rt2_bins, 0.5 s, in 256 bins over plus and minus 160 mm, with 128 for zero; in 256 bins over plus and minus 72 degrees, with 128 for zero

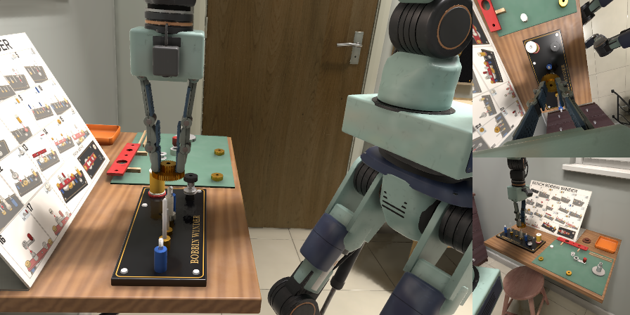R 506 -36 923, -1 0 -100, -91 41 1, 23. Base. Camera 689 492 1137, -46 -81 -35, -88 47 7

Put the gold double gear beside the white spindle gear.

0 136 153 105 128 128 129 221 128 128 128
